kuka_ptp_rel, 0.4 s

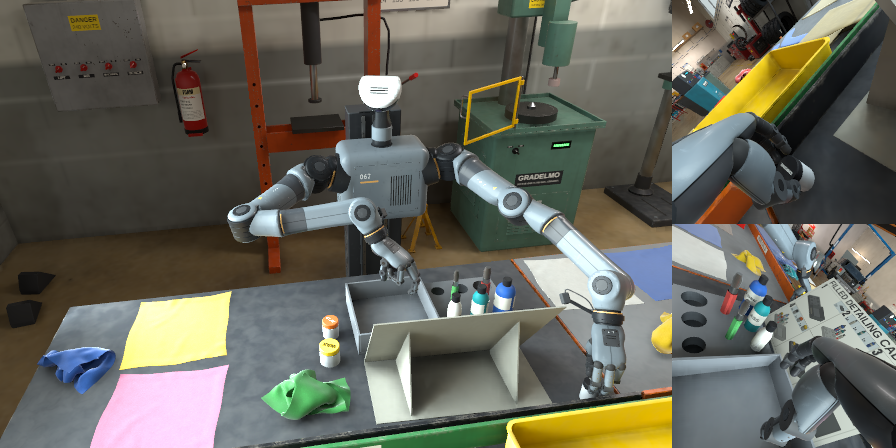R joints 53 64 -49 139 61 -70 39, 464 -36 974, 2 0 -100, 70 71 1, 74, tips 16 2 123, 28 92 125, 6 93 125, -13 40 67. L joints 78 42 -117 15 -15 47 131, 787 352 883, 1 -1 -100, -95 30 -1, 35, tips 17 -21 123, 26 -74 125, 6 -72 124, -13 -40 66. Torso joints 593. Base. Camera 1510 -303 1782, -86 8 -50, 12 99 -4

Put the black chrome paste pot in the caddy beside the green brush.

R: PTP_REL {A1 0.27, A2 -0.36, A3 -0.16, A4 -0.62, A5 0.21, A6 -0.04, A7 -0.26}
R: GRIP(74.5)
L: PTP_REL {A1 0.40, A2 1.39, A3 -0.80, A4 3.38, A5 1.35, A6 -2.69, A7 -1.05}
L: GRIP(44.3)
L: SET_middle({middle_x 0.0, middle_y -3.5, middle_z 1.2})
SET_torso({t1 -0.8})
SET_base({forward -0.1, left 0.0, turn_left 0.04})
